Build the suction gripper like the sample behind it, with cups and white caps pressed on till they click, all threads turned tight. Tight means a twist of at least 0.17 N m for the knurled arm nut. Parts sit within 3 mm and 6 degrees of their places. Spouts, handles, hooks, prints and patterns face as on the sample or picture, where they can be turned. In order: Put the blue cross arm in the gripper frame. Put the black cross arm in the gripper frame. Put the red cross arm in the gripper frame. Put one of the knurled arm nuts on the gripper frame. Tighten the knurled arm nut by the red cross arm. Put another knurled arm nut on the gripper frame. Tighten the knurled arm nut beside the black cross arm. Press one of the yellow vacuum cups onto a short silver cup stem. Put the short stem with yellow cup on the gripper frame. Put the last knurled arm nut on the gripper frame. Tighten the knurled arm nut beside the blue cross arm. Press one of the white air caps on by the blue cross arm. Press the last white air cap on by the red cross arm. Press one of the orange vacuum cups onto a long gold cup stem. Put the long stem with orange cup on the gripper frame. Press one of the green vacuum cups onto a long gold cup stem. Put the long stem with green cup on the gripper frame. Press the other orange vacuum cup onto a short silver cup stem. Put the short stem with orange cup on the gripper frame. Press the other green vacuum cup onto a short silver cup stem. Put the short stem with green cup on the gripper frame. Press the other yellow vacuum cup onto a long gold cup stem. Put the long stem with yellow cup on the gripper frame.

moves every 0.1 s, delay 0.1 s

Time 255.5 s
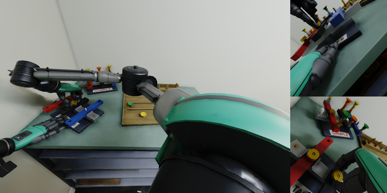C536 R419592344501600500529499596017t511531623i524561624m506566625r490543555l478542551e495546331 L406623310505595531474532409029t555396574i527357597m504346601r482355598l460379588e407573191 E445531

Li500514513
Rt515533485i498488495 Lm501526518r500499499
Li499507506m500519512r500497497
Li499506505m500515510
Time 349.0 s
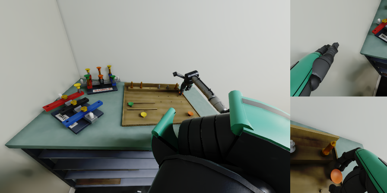C536 R589606415500600503545498589036t515521624i524572626m507573625r490540566l478539559e592569308 L416533248499600499582500443029t555396574i527357597m504346602r482355597l460379588e405520162 E445531

Rt500511500i500487500m500489500 Ll500498497
Rt500502499i499499499m500500499
Rt501506498i499499498m499500498r500500498l501500498
Rt502508497m499500498r500500497
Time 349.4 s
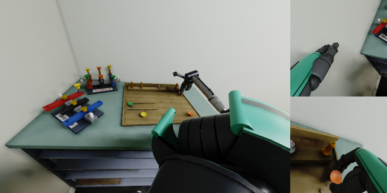C536 R589606415500600503545498589028t514523625i524566626m507568626r490540566l478539559e592569308 L416533248499600499582500443029t555396574i527357597m504346602r482355597l461380588e405520162 E445531

Rt501511498i499495499m499495499l501501497
R500499500t501509498r500500497
Rr500500497l500500498
Rl500500498
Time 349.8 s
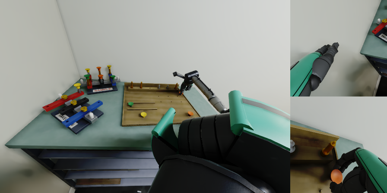C536 R589606415500600503545498589027t515525624i524566626m506568625r490540562l479540556e592569308 L416533248499600499582500443029t555396574i527357597m504346602r482355597l461380588e405520162 E445531

R500498500r500500497l500500498
R500489500
R497479500500498500500r500501498l500501498e499498503
R486468501500496500500e497496507
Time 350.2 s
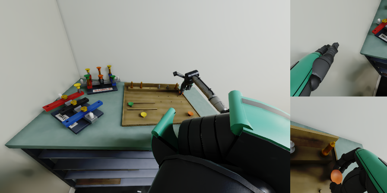C536 R589604415500600503545498589027t515525624i524566626m506568625r490540559l479540554e592569308 L416533248499600499582500443029t555396574i527357597m504346602r482355597l461380588e405520162 E445531

R474462501500493500500
R463464501500492499500t500509499r499501499l500501499
R457470502499492500500
R453474502499492500500
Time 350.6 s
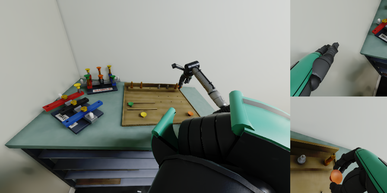C536 R577589415500600503536497593027t515524624i524566626m506567625r490541558l478541552e591564313 L416533248499600499582500443029t555396574i527357597m504346602r482355597l461380588e405520162 E445531

R451477502499491500500e490488517
R450481502499491500500e489488517
R449483502499492500500e488484518
R448485502499492500500e487482518
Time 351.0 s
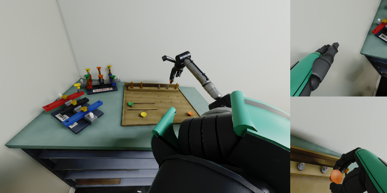C536 R556580416500600502524499597027t515524625i524566626m506567625r490541558l478541552e586558320 L417533247499600499582500443029t555396574i527357597m504346602r482355597l461379588e405520162 E445531

R448486502500491500500e486480518
R448489502500491501500e485481517
R447492502500492501500
R447495503499492500500
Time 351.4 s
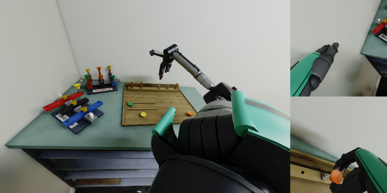C536 R534575417500600501512499599027t515524625i524566626m506567625r490541558l478541552e580550327 L416533248499600499582500443029t555396574i527357597m504346602r482355597l461379588e405520162 E445531

R447498503499492500500
R449505502500492500500
R453512502500492501500
R467518501500493501500
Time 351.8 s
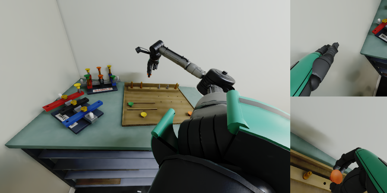C536 R512576418501600500500500600027t515524625i524566626m506567625r490541558l478541552e571540334 L417533248499600499582501443029t555396574i527357597m504346602r482355597l461379588e405520162 E445531

R483520501500495501500
R495514500
R499504500 Ll500501501
hold
